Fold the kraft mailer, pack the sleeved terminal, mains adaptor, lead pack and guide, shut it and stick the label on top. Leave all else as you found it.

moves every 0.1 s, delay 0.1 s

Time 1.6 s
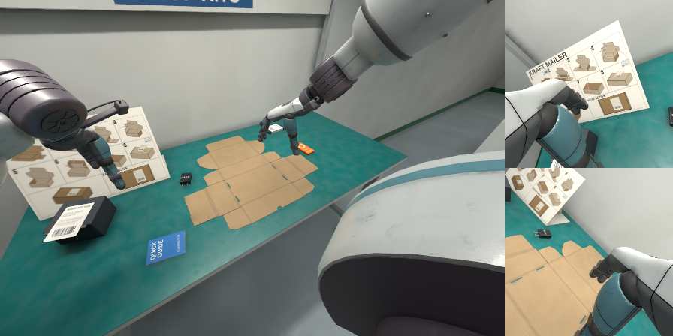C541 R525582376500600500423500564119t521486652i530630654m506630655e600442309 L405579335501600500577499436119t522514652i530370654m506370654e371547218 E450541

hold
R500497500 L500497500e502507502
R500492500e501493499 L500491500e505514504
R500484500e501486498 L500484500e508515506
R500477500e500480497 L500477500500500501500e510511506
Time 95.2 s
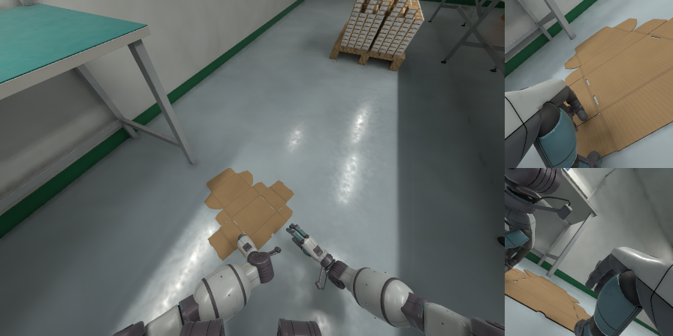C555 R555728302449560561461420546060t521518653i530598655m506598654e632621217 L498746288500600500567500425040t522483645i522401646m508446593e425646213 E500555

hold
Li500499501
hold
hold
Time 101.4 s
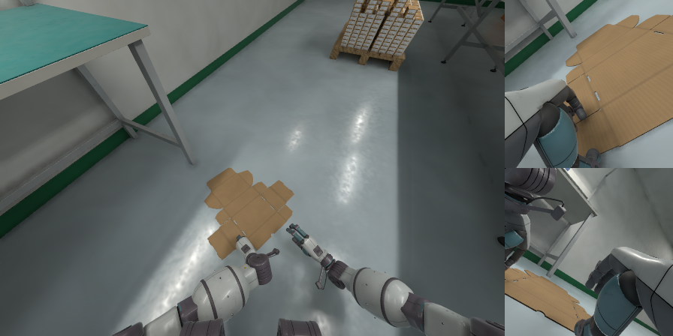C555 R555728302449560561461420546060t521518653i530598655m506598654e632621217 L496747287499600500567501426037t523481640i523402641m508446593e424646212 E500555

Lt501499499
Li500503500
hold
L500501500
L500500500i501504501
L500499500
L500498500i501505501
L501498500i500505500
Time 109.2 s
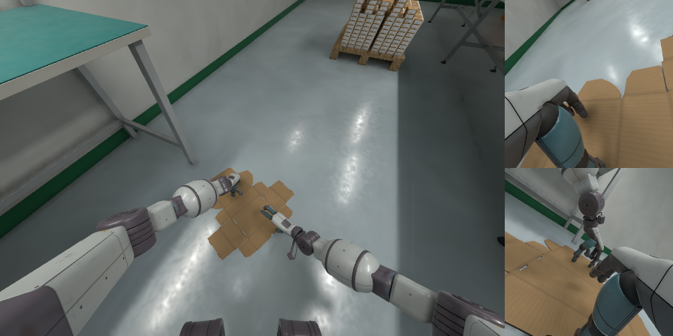C555 R529736324470588536443453567117t522493653i530629654m506630654e623626228 L477744379500600499477500403056t521493653i522389655m509446591e418620280 E500555

Rt500494499
Rt500495499
Rt500495498
R495503506497500498500 L499506497502500500500
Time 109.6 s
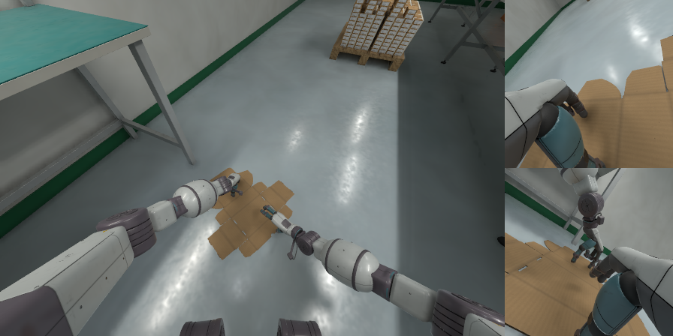C555 R529736324470588536443453567119t522488652i530629654m506630654e623626229 L477744379500600500477500403057t521494653i522389655m508446592e418620279 E500555

R484504519493500494500t500496499 L499504498503500500500
R481505521493500494500 L499503498505500499500m500500501
R489506512 L500501499506500499500t501504500i500499500
R493504502500500499500t501509503 L497501496505500499500
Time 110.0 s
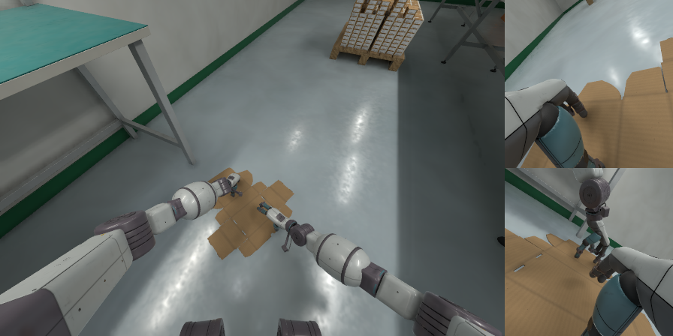C555 R525738329476593528440463571119t521475648i530629654m506630654e616631227 L477744379501600503477503403058t520495653i521388655m508446592e418621277 E500555

R489503496t501513505 L491502494t502504500
R479503492t501515505 L482503490
R472502489502500502500t504516505 L476503487
R469502485t506516505 L472503484
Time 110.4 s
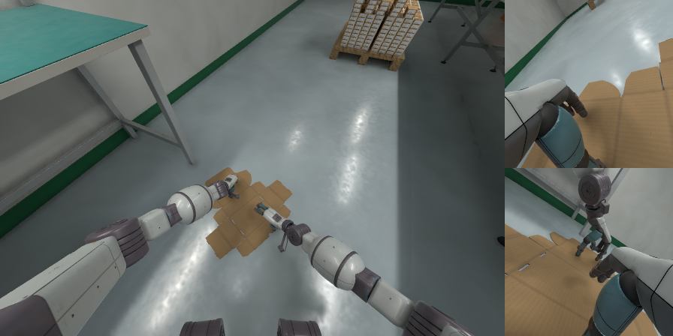C555 R520738327477594527439465571119t517479649i530629654m506630654e611635222 L472743377501600506477506403060t522497653i521387655m508446593e413623273 E500555

R467502484t507514505 L470503484
R465501484t509513504 L470503482t501503500e474498484
R465501484t510512504 L470503482e475497484
R466501484t511512503 L471503482t503505500e476497483
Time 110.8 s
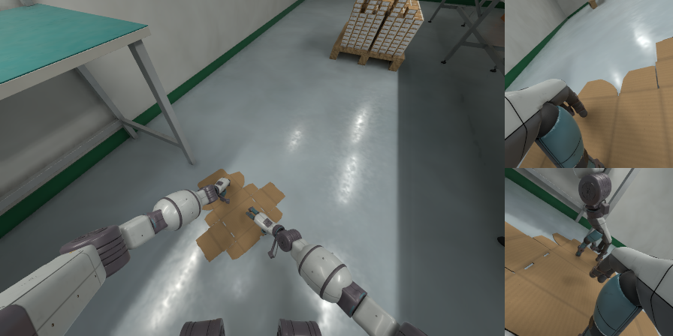C555 R508738321477594527439465571119t517487651i530629654m506630654e599641212 L460743371501600507476507403058t519495653i521387655m508446593e403622267 E500555

R466501484t511510503 L472503482e478498483
R466501485t511508502 L472503482t505506500e479497483
R467501485t510507502 L473503483t506507500e480497483
R471501487t509506502 L476503484t507507500e483498484
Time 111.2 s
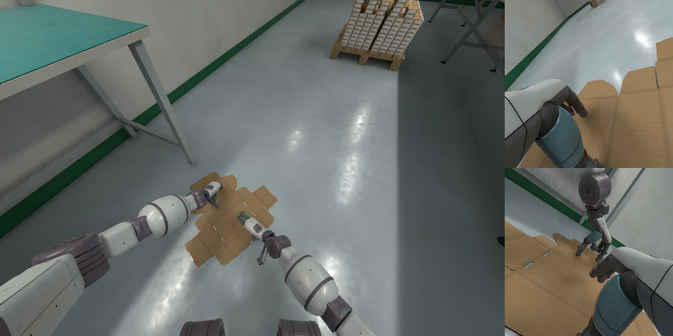C555 R496739315478594527439465571119t521486651i530629654m506630654e586645202 L448743365501600507476507403059t518495653i521387655m508446593e393620261 E500555

R476501489t508505501 L481503486e487499486
R482501493 L487503490t508507500e492500490
Le497501494
Lt508507499
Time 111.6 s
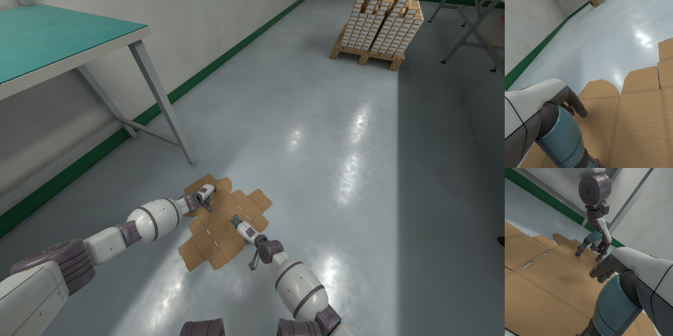C555 R489739310478594527439465571119t523485651i530629654m506630654e577646196 L440743361501600507476507403060t519496654i521387655m508446593e386618257 E500555

hold
Rt505506501
Lt509507499
hold
Rt506506501 Lt509507500
L503503497t509507500
hold
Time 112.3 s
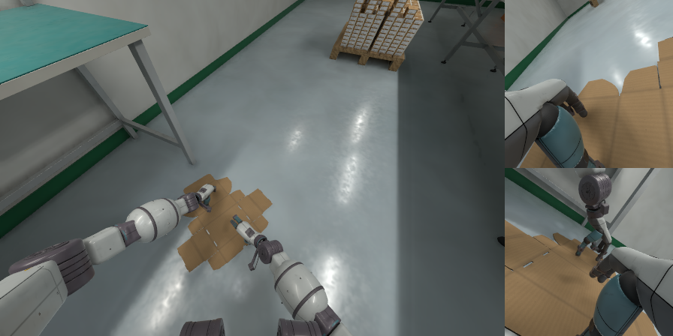C555 R489739310478594527439465571119t523485651i530629654m506630654e576646195 L440743361501600507476507403060t520497653i521387655m508446593e386618257 E500555

Rt505506501
Rt504506501 Lt510507500
Lt510508500
hold
Rt504506502 Lt510508499
hold
Rt503507502
hold
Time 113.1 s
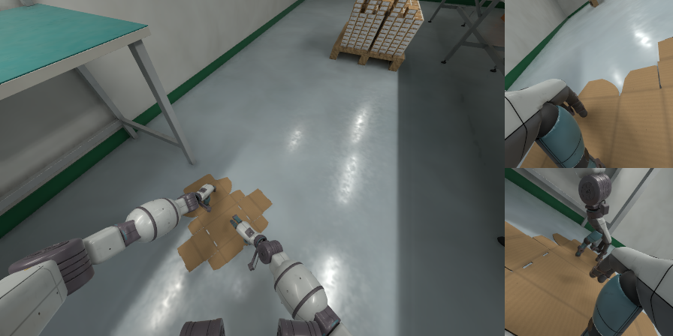C555 R488738310478594527439465571119t522483650i530629654m506630654e576646196 L440743361501600506476507403060t521497654i521387655m508446593e386618257 E500555

Lt510509499
hold
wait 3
Rt503507501
hold
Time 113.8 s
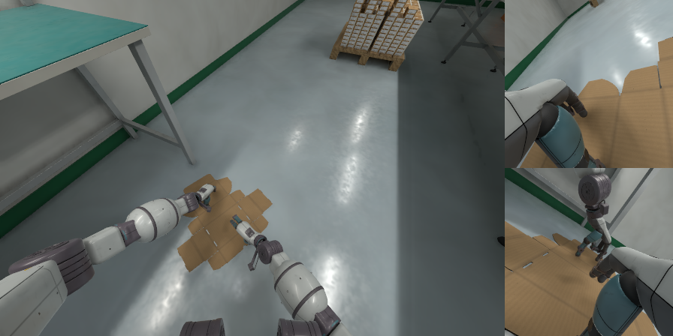C555 R488739310478594527439465571119t522484651i530629654m506630654e576646195 L440743361501600507475507403060t521497653i521387655m508446593e386618257 E500555

Rt502507501
hold
hold
R497501502
Lt511509499
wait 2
Lt511510498
hold
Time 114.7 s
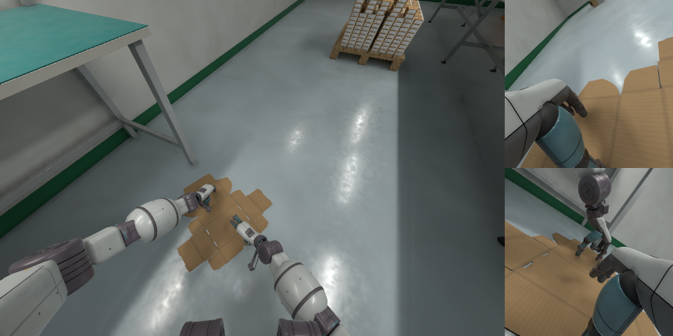C555 R488739310478594527439465571119t522484650i530629654m506630654e575646195 L440743361501600507475507403060t521497653i521387655m508446593e386618257 E500555

hold
Lt510509499
Lt509506499
Lt503501500
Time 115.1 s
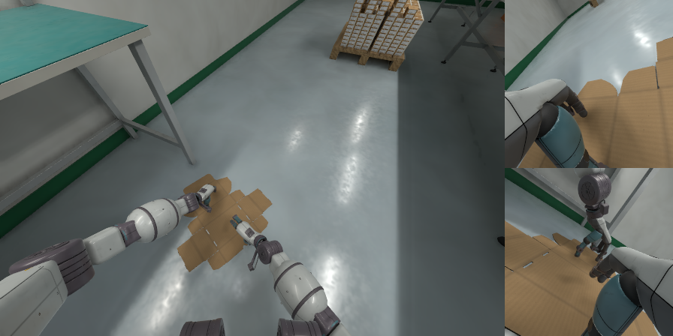C555 R488739310478594527439465571119t522485650i530629654m506630654e575646195 L440744360501600506476506403068t528504652i521387655m508446593e386618257 E500555

R498501501502500502500 Lt500498501
Rt501505501 Lt499496501
Lt499494501
Lt497493501
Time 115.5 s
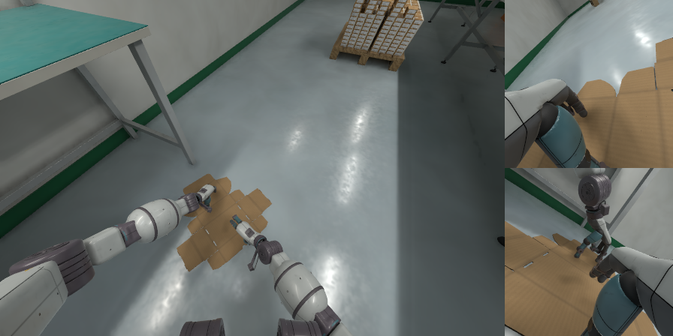C555 R488739310477593527439465571119t522486650i530629654m506630654e576646196 L440744360501600506476506403068t529505652i521387655m508446593e386618257 E500555

Lt496492501
Lt495492501
Rt501505501 Lt494491500
Lt494491500
Lt495492500
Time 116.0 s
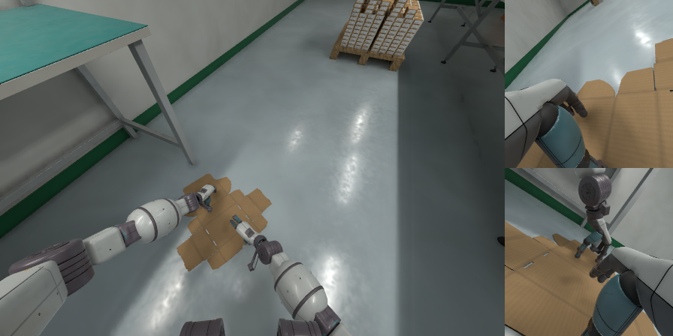C555 R488739310477593527439464571119t522486650i530629654m506630654e576646196 L441744360502600506477506403062t524499653i521387655m508446593e386618257 E500555

Lt496494501
Lt496494501
hold
Lt497495500
Lt497496500
hold
Lt498497500
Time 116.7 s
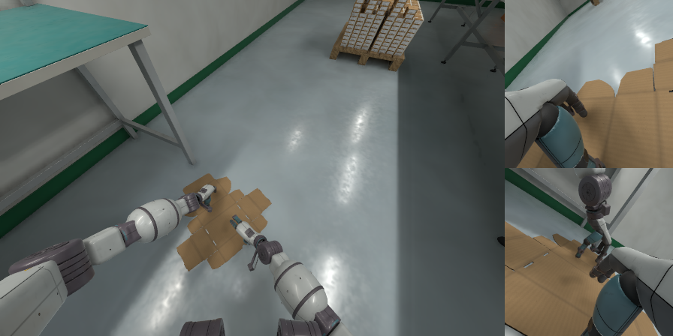C555 R488739310477593527439464571119t522487651i530629654m506630654e576646196 L441743360502600506477506403058t521495653i521387655m508446593e386618257 E500555

Lt498498500
Rt501507503m500499500
R506495499503500503500t500511504i500496501m500496500 L504493501501503500500t498499500
R518486495505500505500t500509503i500493501m500493500 L511477502501507500500
R530483497508501507500t499503501i500491501m500490500 L525470505500511500500t501502500
R538487505510501508500i500490500m500489500 L541477506499514501500t502503500
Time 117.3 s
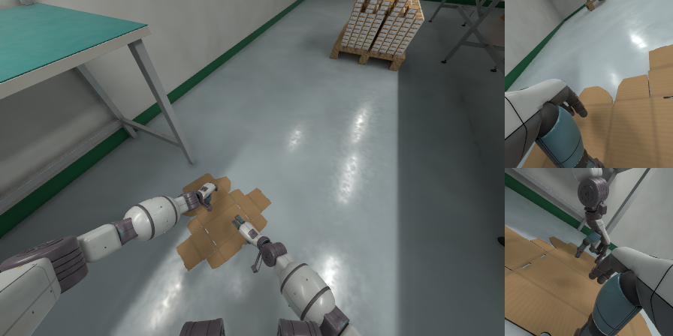C555 R492734309473591531441459570108t522496654i530623655m506625654e583645196 L444737360502600506471506405057t519494653i521387655m508446593e383615258 E500555

R543495514510501509500i500490499m500489500 L553487507499514501500e513486536
R545499519510501509500t500498499i500490499m500489500e559474558 L556493508499512500500e521491536
R543500522509501508500t500499500i500490500m500489500e542477553 L557495509499511500500
R540501525508500507500i500490500m500489500 L557498509499511500500
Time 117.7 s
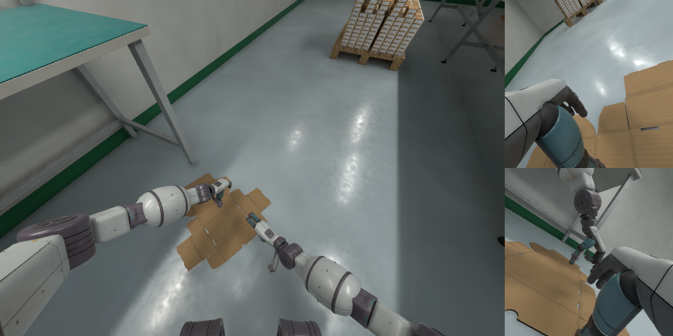C555 R509731315464582545448442563097t521494653i530610654m506611654e608636212 L465732363502600505453505412060t521497653i521387655m508446593e387609271 E500555

R538503527507500506500i500489500m500489500 L557500509499510500500
R536504528506500506500i500489500m500489500 L556501509498510500500
R535505528506501505500t500499500i500489500m500489500 L557503509498511500500
R534505530506501505500i500489500m500489500 L557505509499512501500
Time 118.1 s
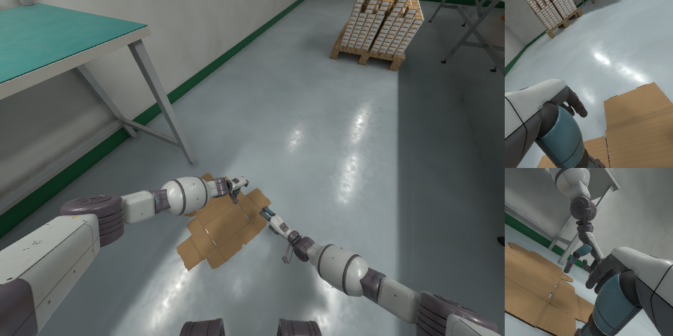C555 R526732329456572554455430556082t521493654i530595654m506595654e616630230 L492733368502600503439504421060t521497653i521387655m508446593e407607288 E500555

R529506527505501504500i500490500m500489500 L549508506499512501500e552484537
R526507525505500503500t496504500i500499500m500501500 L536509505499512501500e549480535
R522508521505500502500t494514501i500496499m500500499 L526511504498511500500e549478532
R518508518505500501500t493523500i500489497m500496498 L519509503499509500500e544480526
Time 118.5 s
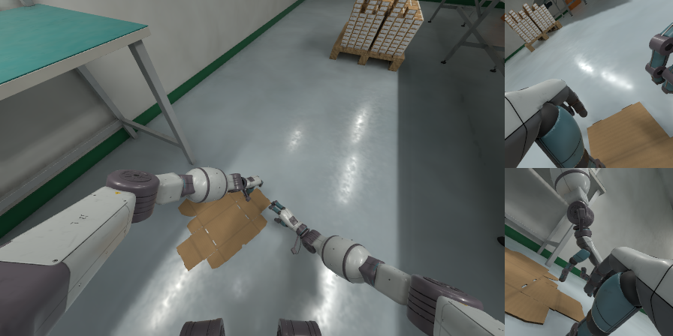C555 R535733337453567558459426553069t529499655i530588654m506589654e615629237 L508736370501600502427502432060t521497653i521387655m508446593e423602299 E500555

R508505509t496525499i500485496m500492497 L509503504e525487515
Rt499520498i500488497m500492498 Le508495505
Rt500516497i500489498m500491499
R500501500500501500500t499500499i500511504m500503503 L501500499
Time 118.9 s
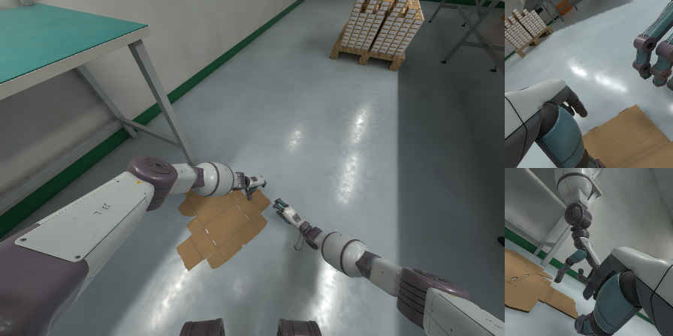C555 R539735341452564560460423550030t523526654i529572650m506581652e611630241 L511737371502600501423502436060t521497653i521387655m508446593e435597306 E500555

Rt499499500m500505503
Rt499501500 Lt502505501i507506500m500503502
Lm499497508
Rt499504500 Lt501506500i506506500m499497508
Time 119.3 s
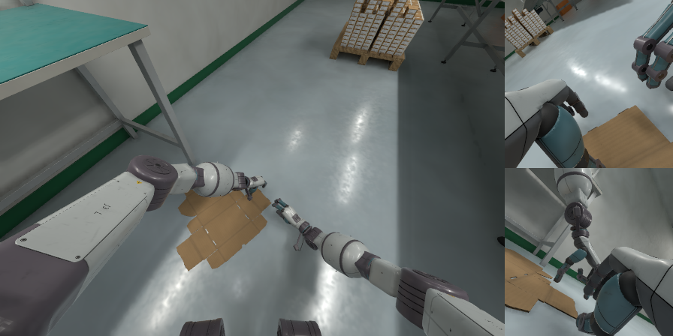C555 R539735341453564560460423551035t522529653i530584655m506584655e611630241 L511737371501600501423502436061t522500654i525390655m508447594e435597306 E500555

Lt500509499i503504500m499497508
Lt499510498m500496508
Lt499509498m500496508
Li500501500m500495508
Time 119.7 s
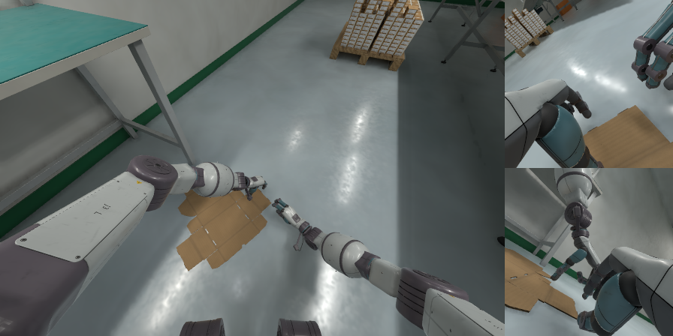C555 R539735341453564560460423551033t521531654i530584655m506584655e611630241 L511737371501600501423502436071t522510653i530395655m508442605e435597306 E500555

Lm500495508
Lm500494508
Lm499494508
Lm499493507
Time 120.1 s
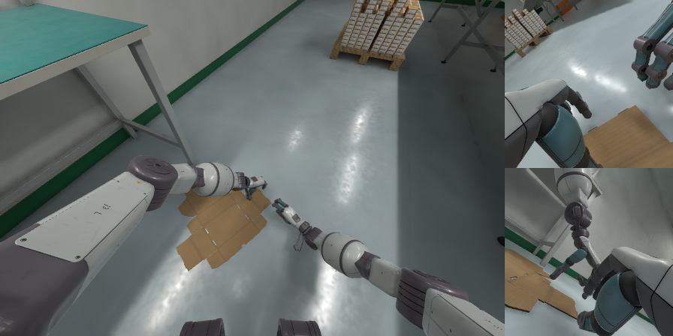C555 R539735341453564560460423551033t521531654i530584655m506584655e611630241 L511737371501600501423502436077t521513652i530396655m507435616e435597306 E500555

Lm500492507
Lm500492507
L502503496m500492507
L506508488m500491506e496514489
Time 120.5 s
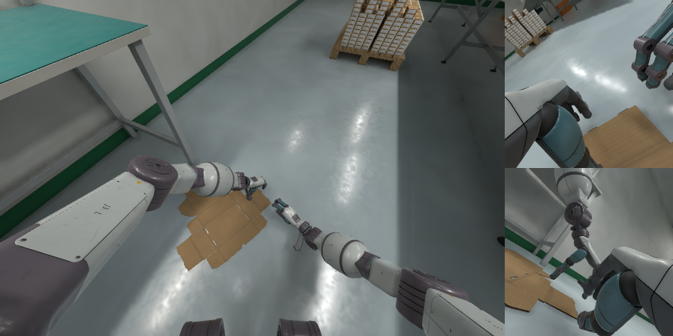C555 R539735341453564560460423551033t521531654i530584655m506584655e611630241 L511737371501600501423502436082t521513652i530396655m507426625e435597306 E500555

L507513485m500492506e497519486
L504514491m500494505e504514491
L501512498m500496504e510507497
L500509501m500497504e511503500
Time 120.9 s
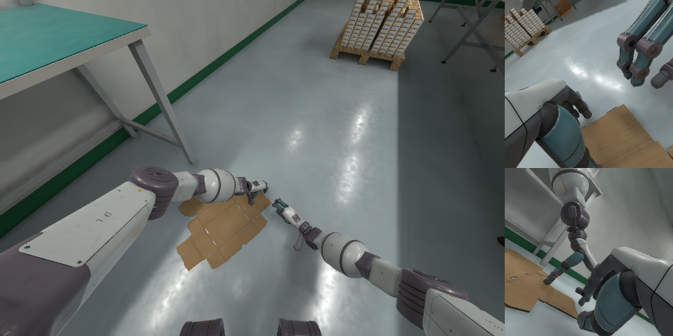C555 R539735341453564560460423551033t521531654i530584655m506584655e611630241 L514742366501600501423502436087t521513652i530396655m507416633e435602302 E500555

L500507500m500498504e509502500
L499505500m500498504e507501500
L500504500m500498504e505501499
Lt501498501m499497504e503502499
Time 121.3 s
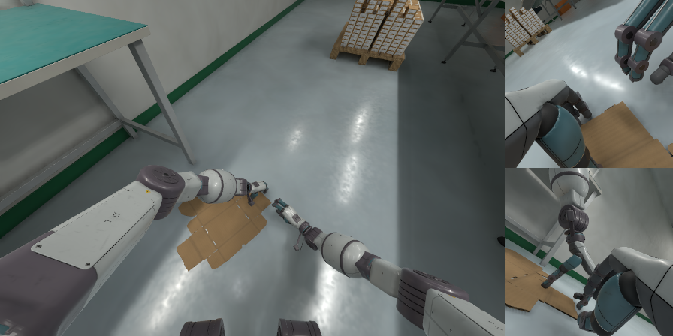C555 R539735341453564560460423551033t521531654i530584655m506584655e611630241 L514745366501600501423502436089t521514652i530396655m507413638e439603302 E500555

Lt501496501m499497504
Lt501496501m500497504
Lt501496501m500497503
Lm500497503
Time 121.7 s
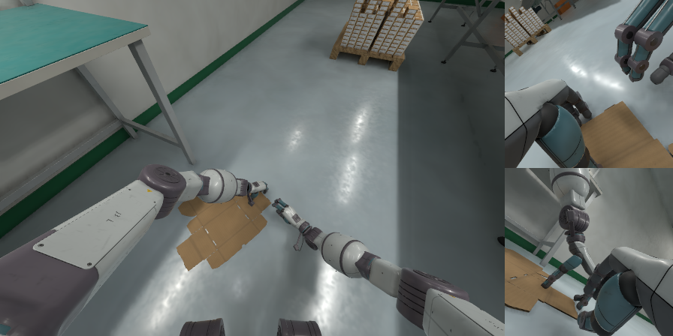C555 R539735341453564560460423551033t521531654i530584655m506584655e611630241 L514745366501600501423501436090t521513652i530396655m506409644e439602302 E500555

L500504500m500497503
L500506500i500501500m500497503
L499506499501500499500m500497503
L499507499t501496501m500497503
Lm500497503
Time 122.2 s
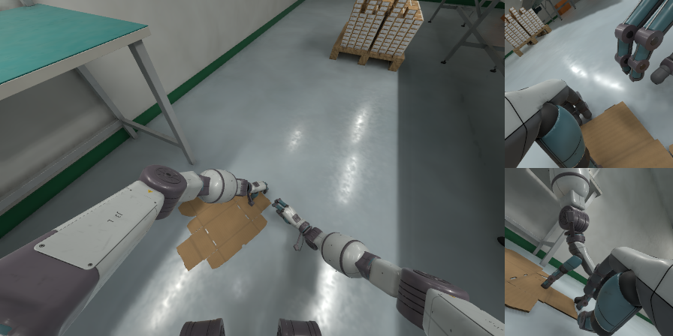C555 R539735341453564560460423551033t521531654i530584655m506584655e611630241 L514745367502600501423502436093t521514652i530397654m506405648e439603302 E500555

Lm500496503
Lt501496501i499499501m500496503
Li499499501m500496503
Li499498501m500496503
